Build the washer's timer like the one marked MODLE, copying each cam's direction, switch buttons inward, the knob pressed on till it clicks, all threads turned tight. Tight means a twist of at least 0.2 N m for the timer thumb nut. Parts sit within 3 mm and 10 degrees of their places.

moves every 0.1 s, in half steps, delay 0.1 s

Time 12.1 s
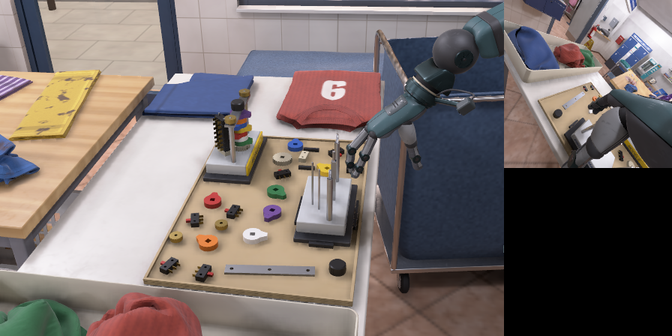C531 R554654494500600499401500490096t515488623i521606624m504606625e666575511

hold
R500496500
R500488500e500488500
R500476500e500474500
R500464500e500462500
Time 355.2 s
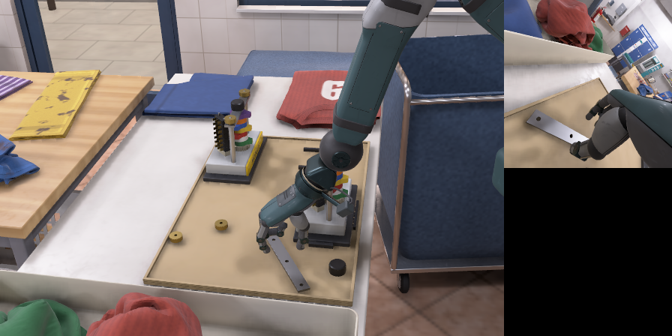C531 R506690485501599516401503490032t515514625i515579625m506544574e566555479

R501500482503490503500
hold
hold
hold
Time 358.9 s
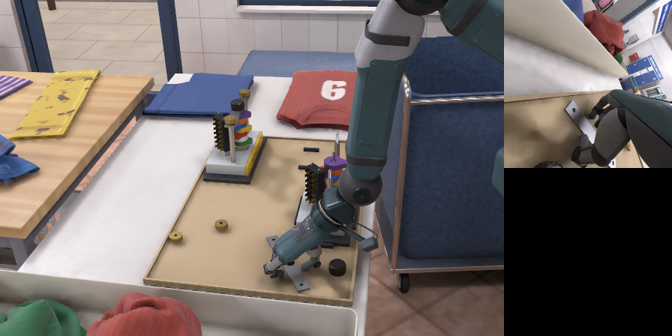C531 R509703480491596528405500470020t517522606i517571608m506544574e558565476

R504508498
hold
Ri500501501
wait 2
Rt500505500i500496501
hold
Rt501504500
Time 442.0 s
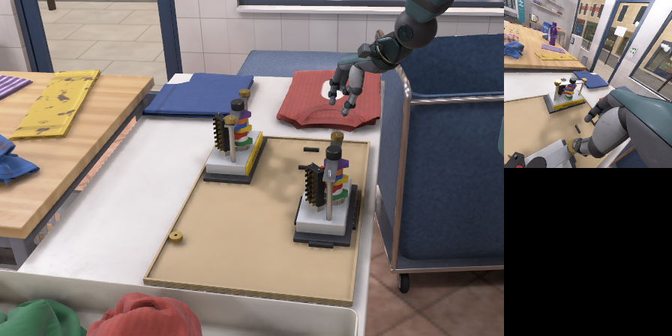C531 R539645545465593489463497593022t515521624i515572625m506543574e601520497

R476512490501490497500
R448526479504480494500
R420538469508470492500
R403546461511462491500
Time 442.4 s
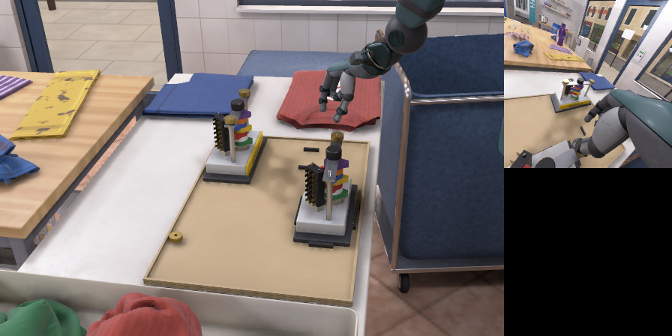C531 R532649542469594488454496589022t515521624i515572625m506543574e597522498

R394550456514456487500
R389550454516454487500
R388552450518452486500
R388552450518452486500
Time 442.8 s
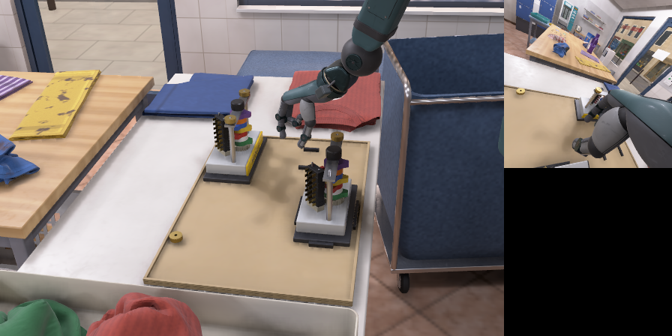C531 R511659534482598490428494569022t515521624i515572625m506543574e581531500

R388552450521452487500
R389552447521452489500
R389554447521452489500
R389554449521454489500
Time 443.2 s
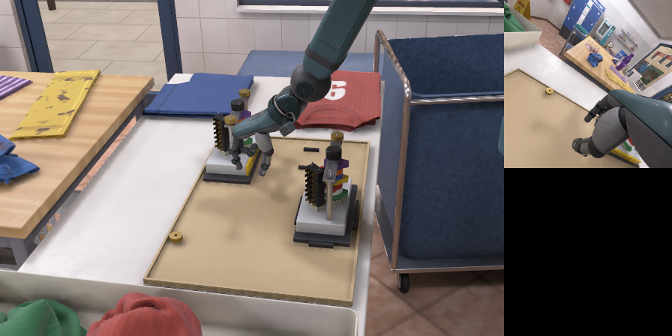C531 R488671525494600501408494540022t515521624i515572625m506543574e566544498

R391552448520456491500
R391552448518460492500
R396552450517464495500
R403548454514468496500
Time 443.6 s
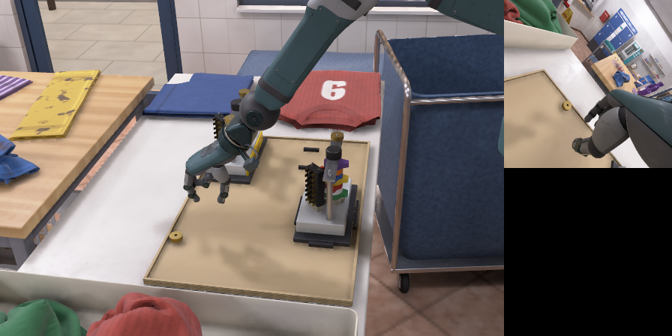C531 R466682515500599514400498510022t515521624i515572625m506543574e553561494

R423538463510478498500
R445526473506486500500
R470512485503492501500
R486504493
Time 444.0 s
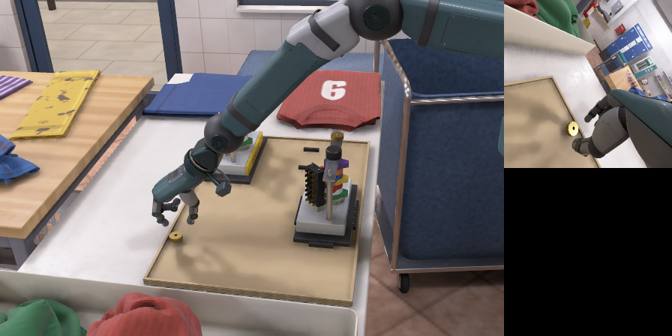C531 R452689509500598520400501495022t515521624i515572625m506543574e546578490

R495502498501498502500
hold
R500500500500500500500
R500498500
hold
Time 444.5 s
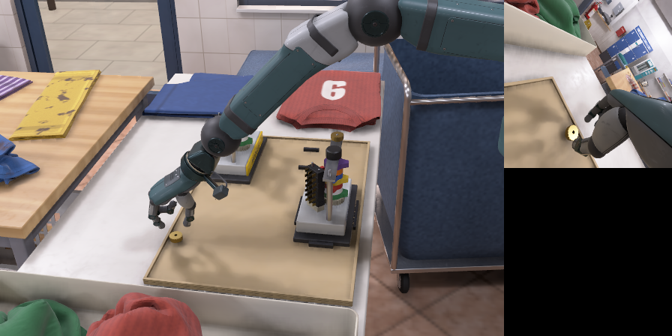C531 R451690509499598521400500494022t515521624i515572625m506543574e545580489

hold
hold
R499516503
R498530505
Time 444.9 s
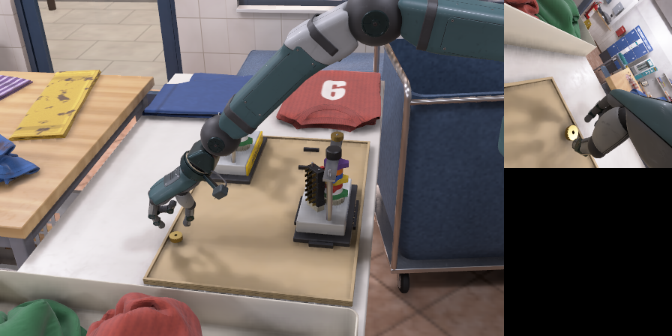C531 R450690509499598521400500494022t515521624i515572625m506543574e545580489

R497536503
R498530501
R500518500
R500508500
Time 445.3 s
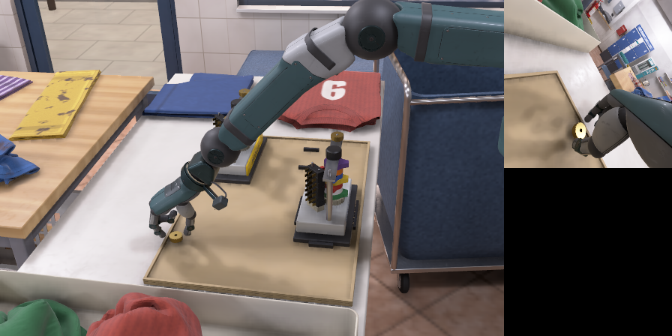C531 R450696509499598521400501494022t515521624i515572625m506543574e545586490

hold
hold
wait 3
Rt500505500i500496500
hold
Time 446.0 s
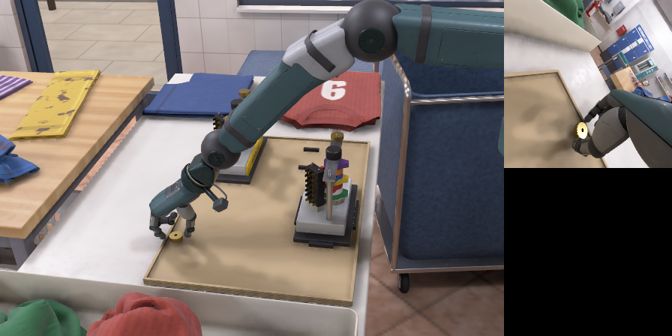C531 R450697509499598521400500494021t515521624i515572625m506543574e544587490

Rt500505500i500496500
Rt500504500i500496500
Rt500504500i499500500
R503500501t500504500i500501500
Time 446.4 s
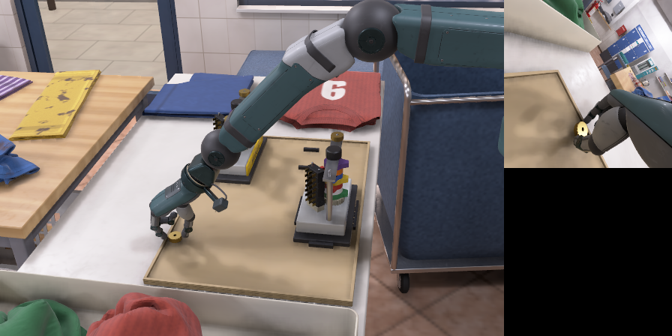C531 R450697509499598521400500494015t515527624i515569626m506543574e544587490

R513500499t500504500i500501500
R525498498t500504500
R533500495t500504500
R533500495t500504500i501495499
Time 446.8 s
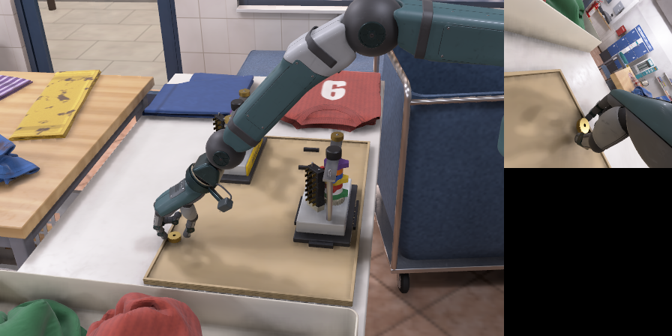C531 R453697509499598521400500494015t516531624i514579626m506543574e545585490

R524500496t499504500i501500499
Rt500504500i502506499
Rt500504500
Rt500504500
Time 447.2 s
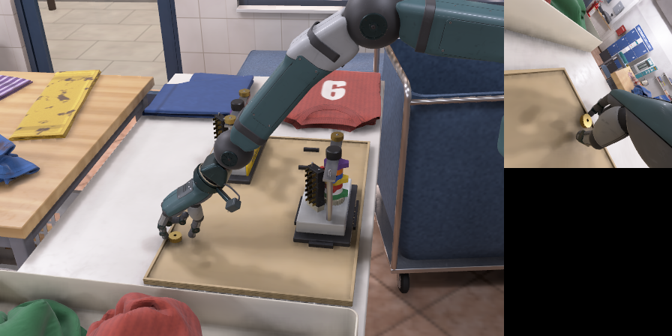C531 R456697509499598521400500495016t515536625i514590625m506543574e545581490

R499500498500500500500
Rt500503500
Rt500503500
Rt500504500
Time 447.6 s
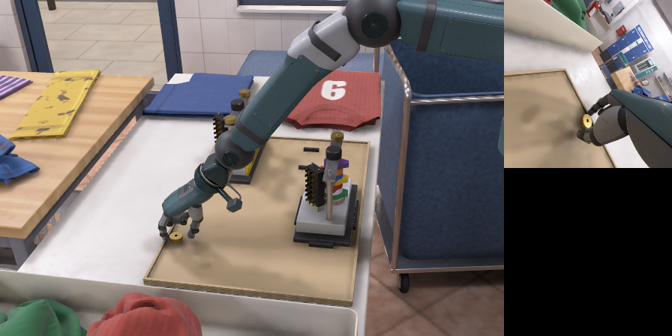C531 R457697508499598521400500495013t515539625i515591625m506543574e545581490

Rt500501499i500497500
Rt500504498i500493500m501500499
Rt500501500i500496500m501500500
Ri500494500
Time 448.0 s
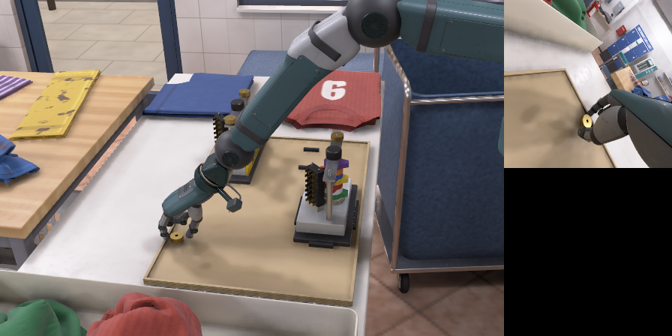C531 R457697508499598521400500495007t516543623i515587625m506543574e545581490

Ri500494500
hold
Ri500495500
Rt500501499i500498500
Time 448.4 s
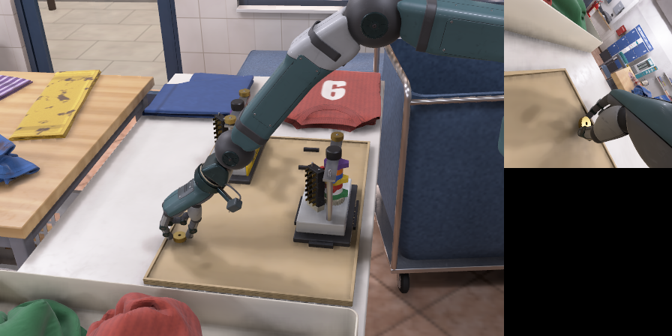C531 R457697508499598521400500495005t515542625i515582625m507543574e545581490

Rt500505498i500495500m500500498
Rt500504498i500497500m500500497
hold
Rt500503499i500497500m500500497
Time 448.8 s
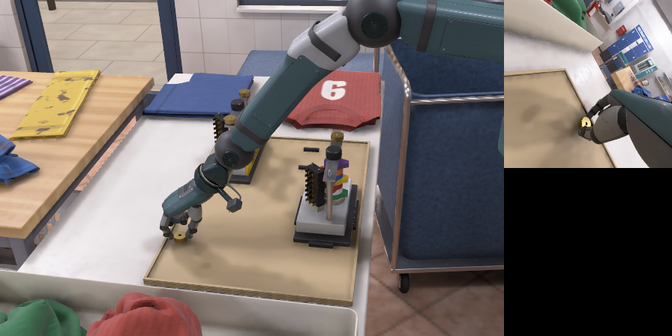C531 R457697508499598521400500495004t515543624i515581625m507543572e545581490

Rm500500497
Ri500496500
R503500501
R506500500
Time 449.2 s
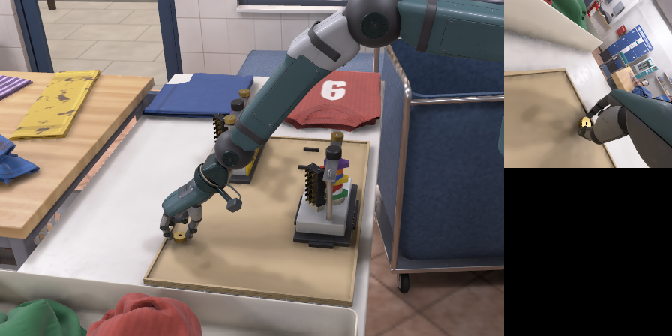C531 R457697508499598521400500495004t515543624i515581625m507544569e545581490

R513500499
R517500499m500500499
R517498499t501504499
R515500500i501496500m500501498
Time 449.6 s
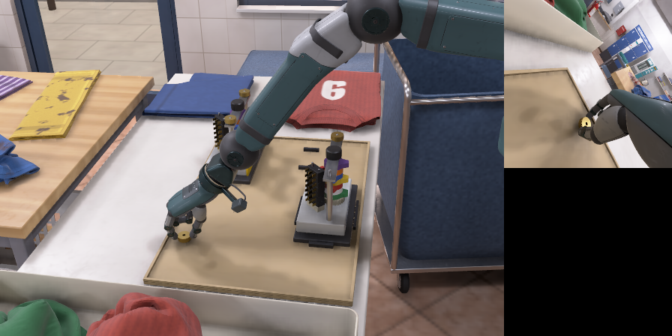C531 R459697508499598521400500495004t515543624i515581625m507544568e546579490

R509500501
Rt500504499i500495500
hold
Rm500500499
